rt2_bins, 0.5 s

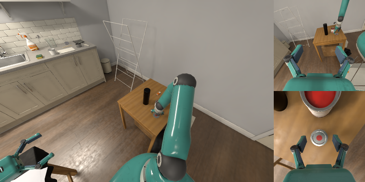R 312 -535 757, 16 -29 -94, -87 -50 0, 80. L 476 122 1089, 13 -98 -17, -96 -8 -28, 96. Camera 118 -59 1521, 50 -51 -70, -72 -70 0

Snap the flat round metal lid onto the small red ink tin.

0 130 125 110 128 128 128 43 128 128 128 128 128 128 0
